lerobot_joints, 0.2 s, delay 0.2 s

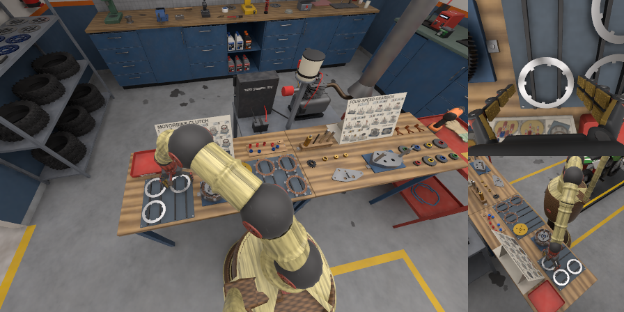R joints -39 37 32 75 0 36 40, 528 408 6, 0 0 -100, 0 100 0, 132. Torso joints 321. Base. Camera 49 184 925, 55 -12 -83, -20 -98 1
{"j1.pos": -39.3, "j2.pos": 37.0, "j3.pos": 32.3, "j4.pos": 74.5, "j5.pos": 0.0, "j6.pos": 35.9, "j7.pos": 39.5, "grip.pos": 100, "t1.pos": 321.2, "forward.pos": 0.0, "left.pos": 0.0, "turn_left.pos": 0.0}

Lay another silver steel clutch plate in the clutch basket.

{"j1.pos": -39.3, "j2.pos": 37.3, "j3.pos": 32.4, "j4.pos": 74.4, "j5.pos": 0.0, "j6.pos": 35.4, "j7.pos": 39.5, "grip.pos": 100, "t1.pos": 321.3, "forward.pos": 0.0, "left.pos": 0.0, "turn_left.pos": 0.0}
